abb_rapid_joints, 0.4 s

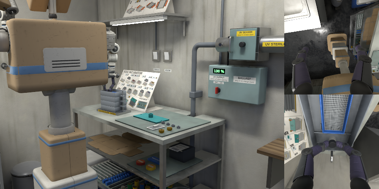R joints 107 6 123 92 58 4 70, 421 -491 150, 19 3 -98, -22 97 -1, 14, tips 0 -14 145, 0 17 145. L joints 142 1 -129 82 -61 55 -103, 430 125 398, 1 0 -100, -1 -100 0, 126, tips 0 75 146, 0 -74 147. Torso joints 636. Base. Camera -1263 429 458, 80 -58 -18, -59 -81 -1
T_ROB_R: MoveAbsJ [106.7,5.7,123.1,92.0,58.3,3.7,70.0], vmax, fine, tool0;
T_ROB_R: g_MoveTo 14.3;
T_ROB_R: Set_thumb [0.0,-13.6,144.8];
T_ROB_R: Set_index [0.0,17.3,145.2];
T_ROB_L: MoveAbsJ [141.7,0.8,-128.7,81.5,-61.1,54.9,-103.2], vmax, fine, tool0;
T_ROB_L: g_MoveTo 126.1;
T_ROB_L: Set_thumb [0.0,74.5,146.0];
T_ROB_L: Set_index [0.0,-74.1,146.5];
Set_torso [636.0];
Set_base [0.0,0.0,0.0];

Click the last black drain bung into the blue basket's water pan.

T_ROB_R: MoveAbsJ [105.6,5.8,123.8,91.4,57.8,3.2,70.3], vmax, fine, tool0;
T_ROB_R: g_MoveTo 0.4;
T_ROB_R: Set_thumb [0.0,19.4,123.8];
T_ROB_R: Set_index [0.0,-31.2,110.7];
T_ROB_L: MoveAbsJ [141.6,0.7,-128.9,81.3,-61.2,55.1,-103.4], vmax, fine, tool0;
Set_base [0.1,0.0,0.0];
